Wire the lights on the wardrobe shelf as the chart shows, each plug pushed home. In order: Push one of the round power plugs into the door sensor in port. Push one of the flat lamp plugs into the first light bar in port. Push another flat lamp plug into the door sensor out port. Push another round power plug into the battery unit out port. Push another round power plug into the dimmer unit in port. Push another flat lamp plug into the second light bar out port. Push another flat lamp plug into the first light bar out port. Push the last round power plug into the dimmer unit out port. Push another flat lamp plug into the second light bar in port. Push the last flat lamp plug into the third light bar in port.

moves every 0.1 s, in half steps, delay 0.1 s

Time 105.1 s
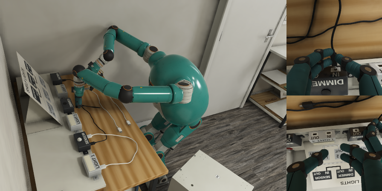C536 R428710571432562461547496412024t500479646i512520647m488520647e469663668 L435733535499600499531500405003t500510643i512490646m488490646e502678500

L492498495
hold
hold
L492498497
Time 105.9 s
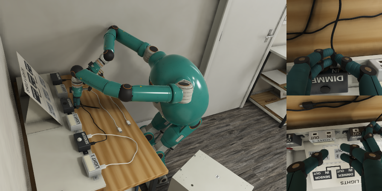C536 R428710571432562461547496412024t500479646i512520647m488520647e469663668 L432733533499600499531499405003t500510643i512489646m488490646e501678503

L484500491498498505500
hold
hold
L492500497501500502500
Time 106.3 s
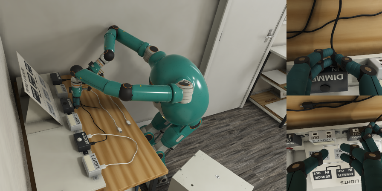C536 R429710572432561461547496412024t500479646i512520647m488520647e469663668 L432733533499600499531499405003t500510643i512489646m488490646e501678504

L502500499
L503500501500500500500
L503500503
hold
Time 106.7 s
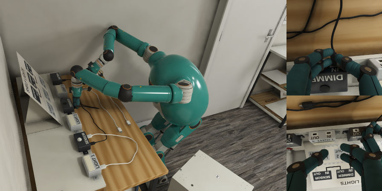C536 R428710571432562461547496412024t500479646i512520647m488520647e469663668 L432733533499600499531499405003t500509643i512490646m488489646e501678503

hold
L503500503502500499500
Lt500472481i500525486m500525485
Lt500494496i500505496m500505496
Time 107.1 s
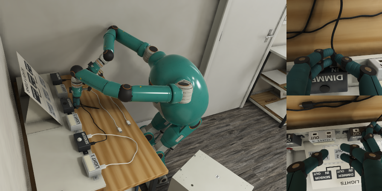C536 R428710571432562461547496412024t500479646i512520647m488520647e469663668 L432733533499600499531499405003t500509643i512490646m488489646e501678503

Lt500512502i500490500m500490500
Lt500515502i500487500m500488500
Lt500516503i500486501m500487501
Lt500508502i500493501m500493501
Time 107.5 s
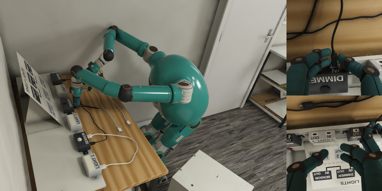C536 R428710571432562461547496412024t500479646i512520647m488520647e469663668 L433733534499600499531500405017t500517644i512483646m488483646e501678503

Lt500501500m500498500
Lt500498500i500501500
Lm500501500
Li500501500
L500498500
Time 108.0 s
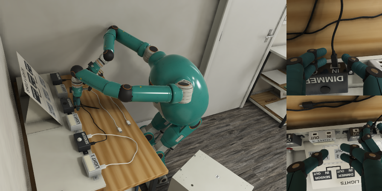C536 R428710571432562461547496412024t500479646i512520647m488520647e469663668 L433733534499600500531500405030t500524646i512477646m488477647e501678502

L500494500
L503482501
L511468502
L532460499500496500500
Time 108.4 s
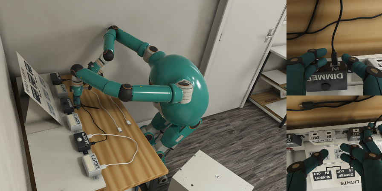C536 R428710571432562461547496412024t500479646i512520647m488520647e469663668 L433730534499600500531500405029t500524646i512477646m488477647e501677502

L554460490500488500500e524476438
L577474473500462500500
L594490460502434499500
L597500457504418499500
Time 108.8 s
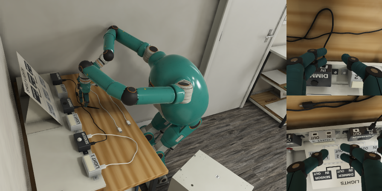C536 R428710571432562461547496412024t500479646i512520647m488520647e469663668 L446723530498600499550500413029t500524646i512477646m488477647e506673490

L591502459504410499500
L585502459504408499500e556494428
L585502459504408499500e560492432
L585502459504406499500e562494438
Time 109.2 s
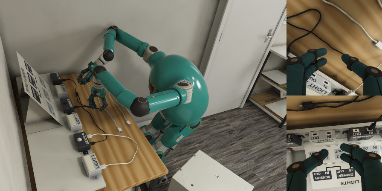C536 R428710571432562461547496412024t500479646i512520647m488520647e469663668 L466723521498600499593501463029t500524646i512477646m488477647e518673470

L585502459503406497500e564492444
L591506457503410497500e573488445
L593508458504418499500e582488446
L584526462501442497500e577498454
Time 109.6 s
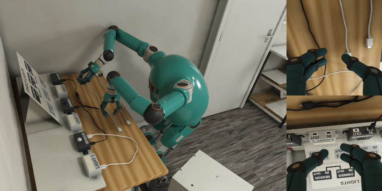C536 R428710571432562461547496412024t500479646i512520647m488520647e469663668 L486723511499600500595501530029t500524646i512477646m488477647e534671457

L565540469499468498500
L538548481499486498500
L514542491
L501526497
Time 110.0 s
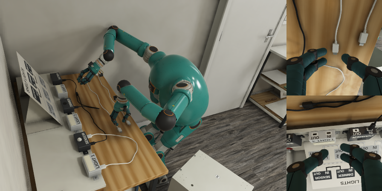C536 R428710571432562461547496412024t500479646i512520647m488520647e469663668 L498732506500600500586500551029t500524646i512477646m488477647e547672450

L500508500
hold
hold
L499516503
L500534504503502501500
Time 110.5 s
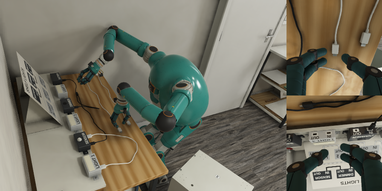C536 R428710571432562461547496412024t500479646i512520647m488520647e469663668 L498734506500600500586500550029t500524646i512477646m488477647e547673449

L502544506
L501542504
L501532502
L500520500
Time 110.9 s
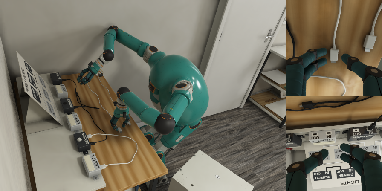C536 R428710571432562461547496412024t500479646i512520647m488520647e469663668 L498742507500600501587500550029t500524646i512477646m488477647e547678449

L500510500
hold
L500502500
hold
Lt500496500i500504500m500504500
L500502500497500499500t500495500m500505500
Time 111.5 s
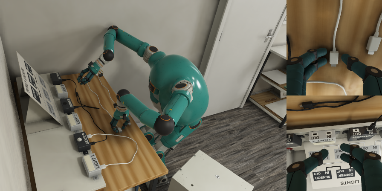C536 R428710571432562461547496412024t500479646i512520647m488520647e469663668 L499745507500600501587500550029t500523645i512477646m488477647e546679449

L500500500i500505500m500505500
Lt500495500i500505500m500505500
Lt500495500i500505500m500505500
Lt500495500i500505500m500505500
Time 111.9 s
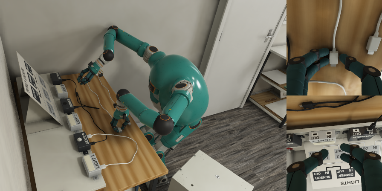C536 R428710571432562461547496412024t500479646i512520647m488520647e469663668 L499745507501600500587500550020t500519645i512482646m488482647e546679449

L500502500t500499500i500505500m500506500
Lt500491496i500506497m500507497
Lt500473486i500520491m500520490
Lt500459471i500531482m500531481
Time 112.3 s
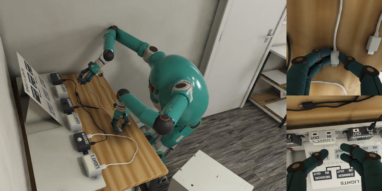C536 R428710571432562461547496412024t500479646i512520647m488520647e469663668 L499745507500600500587500550014t500517645i512486646m488486647e546679449

Lt500457467i500534480m500534479
Lt500458468
Lt500459469i500535479m500535479
Lt500463475i500532482m500532482
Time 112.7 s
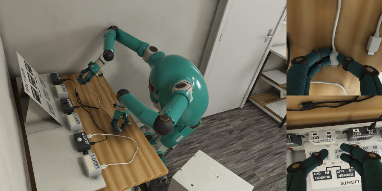C536 R428710571432562461547496412024t500479646i512520647m488520647e469663668 L499745507500600500587500550011t500514644i512486646m488487646e546679449

Lt500468480i500528485m500528485
L500496500t500470482i500526487m500526487
L500482500
L500462500
L498440501500506500500
L492424501500516500500e498460505
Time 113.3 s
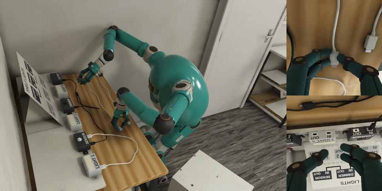C536 R428710571432562461547496412024t500479646i512520647m488520647e469663668 L499741507500600500587500550011t500514644i512486646m488486646e546677449

L472428504500546500500
L452442509503576501500
L440466512503588501500
L434486512501592504500t500466479i500530484m500529484
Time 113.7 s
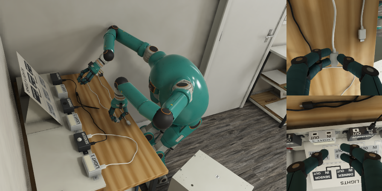C536 R428710571432562461547496412024t500479646i512520647m488520647e469663668 L493726508500600501598500518011t500514644i512486646m488486646e543671452

L432496513500594504500t500463475i500533482m500532482
L434500512500592504500t500460471i500536479m500535479e457510527
L434500512500592504500e459506528
L430500512500590506500e455508534
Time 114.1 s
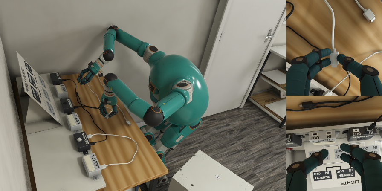C536 R428710571432562461547496412024t500479646i512520647m488520647e469663668 L478724511499600503587502451011t500514644i512486646m488487646e533674457

L415502513500580506500
L404506513500564504500
L408518507499536503500
L422526497
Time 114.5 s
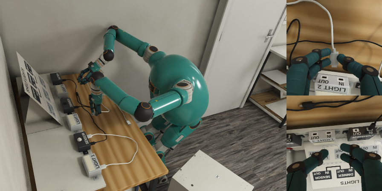C536 R428710571432562461547496412024t500479646i512520647m488520647e469663668 L460725513499600506545506411011t500514644i512486646m488487646e521676467

L447528490
L468524489
L486516490t500462473i500534480m500534480
Lt500466478i500531483m500530483
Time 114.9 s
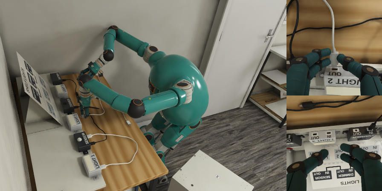C536 R428710571432562461547496412024t500479646i512520647m488520647e469663668 L447731512499600506540506409011t500514644i512486646m488487646e514679475

L500500500t500471483i500527486m500526486
hold
hold
L497502499503502501500
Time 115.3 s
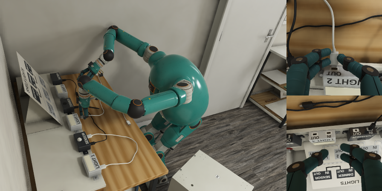C536 R428710571432562461547496412024t500479646i512520647m488520647e469663668 L447731512498600506541506409011t500514644i512486646m488486646e514680475

L495506498
hold
L496502500
L492500497
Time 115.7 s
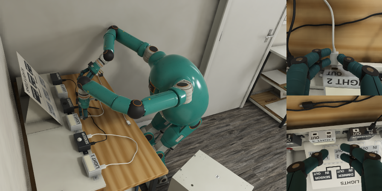C536 R428710571432562461547496412024t500479646i512520647m488520647e469663668 L446732512498600507540507408011t500514644i512486646m488486646e514680475

L492500495
L492500495
L492500495
L492500495t500466480i500530484m500529484
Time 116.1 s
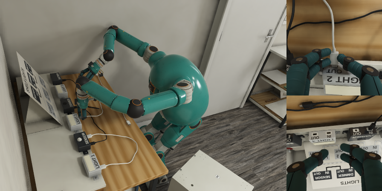C536 R428710571432562461547496412024t500479646i512520647m488520647e469663668 L444732511498600507540507408011t500514644i512486646m488487646e513680476

Lt500463476i500533481m500532481
Lt500460471i500536478m500535478
hold
hold
L490500495500500504500
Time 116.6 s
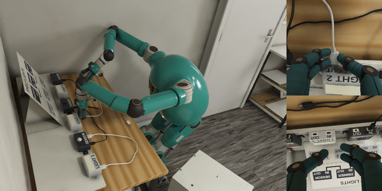C536 R428710571432562461547496412024t500479646i512520647m488520647e469663668 L444732511498600507540507408011t500514644i512486646m488487646e513680476

L485500493498502505500
L484500491498502505500
L481500490498502507500
L484500491498502507500
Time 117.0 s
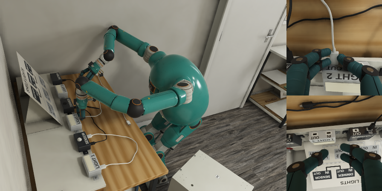C536 R428710571432562461547496412024t500479646i512520647m488520647e469663668 L443732510496600506538507408011t500514644i512486646m488487646e513680476

L484500491t500459469i500535479m500534479
L484502491498500505500
hold
L492500497500498500500
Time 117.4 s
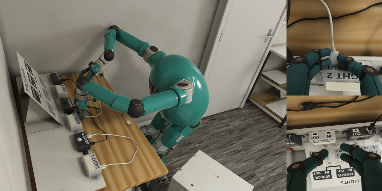C536 R429710572432561461547496412024t500479646i512520647m488520647e469663668 L443732510495600505537507407011t500514644i512485646m488487646e513681476

L498500501503496497500
L501500502503496497500
L501500502503496497500
L501500502
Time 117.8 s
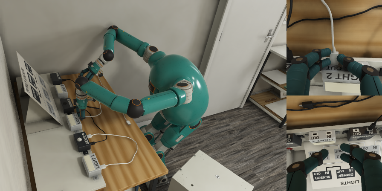C536 R428710571432562461547496412024t500479646i512520647m488520647e469663668 L443732510497600507539507408010t500514644i512486646m488487646e513681476

hold
hold
Lt500477488i500519492m500519492
Lt500501500i500501500m500501500
Lt500501500i500499500m500499500e500492500
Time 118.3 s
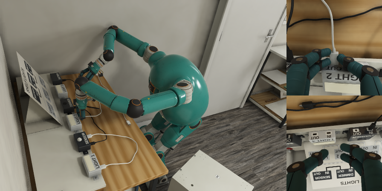C536 R428710571432562461547496412024t500479646i512520647m488520647e469663668 L443732510498600507540508409011t500514644i512486646m488487646e513681476

Lt500502500i500498500m500498500
L503500501t500502500i500496500m500496500
Lt500505500i500494500m500493500
Lt500507501
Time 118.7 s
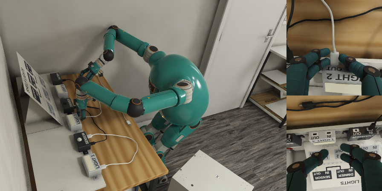C536 R428710571432562461547496412024t500479646i512520647m488520647e469663668 L443732510498600507540507409017t500518644i512483646m488484647e513680476

Lt500505501
hold
hold
hold
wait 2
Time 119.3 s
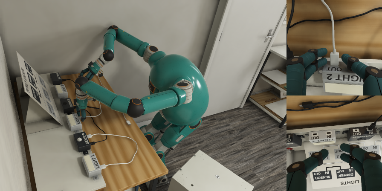C536 R428710571432562461547496412024t500479646i512520647m488520647e469663668 L443732510498600507540508409029t500524645i512478647m488478647e513680476

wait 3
L500490500
L505476502
L517464506
L537458512500496500500
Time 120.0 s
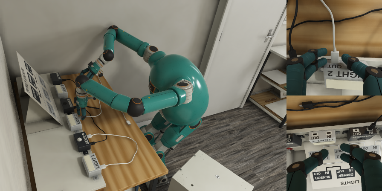C536 R428710571432562461547496412024t500479646i512520647m488520647e469663668 L444729511497600507540508409029t500524645i512478647m488478647e513679476

L562466517499480498500
L586480519500456496500
L597494519500434494500e547490450
L596502517500420494500e544484458
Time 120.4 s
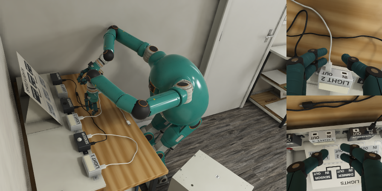C536 R428710571432562461547496412024t500479646i512520647m488520647e469663668 L459722514497600506560506420029t500524645i512478647m488478647e520676469

L592504517502414493500
L590504517502412493500
L590504517500412494500
L589502516500412494500
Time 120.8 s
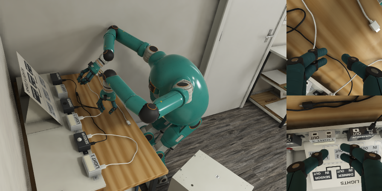C536 R428710571432562461547496412024t500479646i512520647m488520647e469663668 L480723518498600503596503472029t500524645i512478647m488478647e529673460

L592504517500414496500
L595506520499418496500e530480482
L590516517499434496500e526486484
L576534514499460498500e523498487
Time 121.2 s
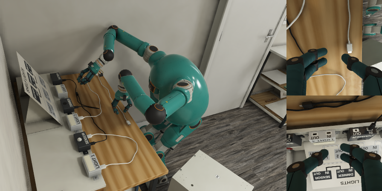C536 R428710571432562461547496412024t500479646i512520647m488520647e469663668 L500723521499600500594501533029t500524645i512478647m488478647e536670456

L552544508501482497500e511512489
L523542504
L507532502
L500516500500500500500
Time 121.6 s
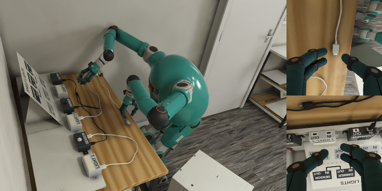C536 R428710571432562461547496412024t500479646i512520647m488520647e469663668 L510732523500600500589500545029t500524645i512478647m488478647e539672454

hold
hold
hold
L503518501
L503536503
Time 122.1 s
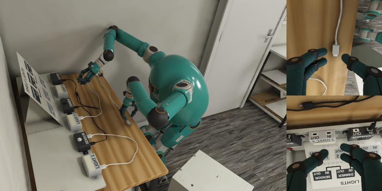C536 R428710571432562461547496412024t500479646i512520647m488520647e469663668 L510734523500600500589500545029t500524645i512478647m488478647e539673454

L503542503499500498500
L503540501
L501534502
L500522500
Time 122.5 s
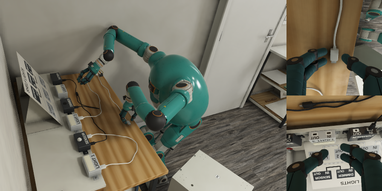C536 R428710571432562461547496412024t500479646i512520647m488520647e469663668 L511742524501600500589499545029t500524645i512478647m488478647e537678454

L500510500
L500504500
L500502500
hold
Lt500496500i500504500m500504500
Li500505500m500505500
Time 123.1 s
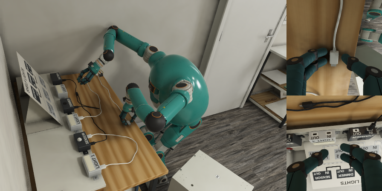C536 R428710571432562461547496412024t500479646i512520647m488520647e469663668 L511744524501600500589499545029t500523645i512478647m488478647e537680454

L500500500501500502500t500495500
Lt500495500i500505500m500505500
Lt500496500i500505500m500505500
L500502500t500495500i500505500m500505500
